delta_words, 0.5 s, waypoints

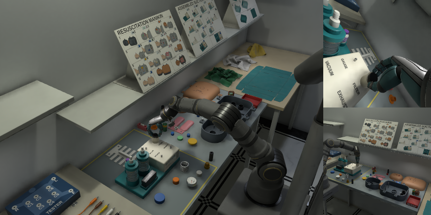R -36 887 1111, -1 100 -1, -96 0 26, 25, tips 13 19 105, 20 57 105, 5 56 105. Base. Camera 1018, 0 55 84, 100 0 0

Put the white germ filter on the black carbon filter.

R down 1 tipaway 1 open 14t500495500i500508500m500509500 B500500500
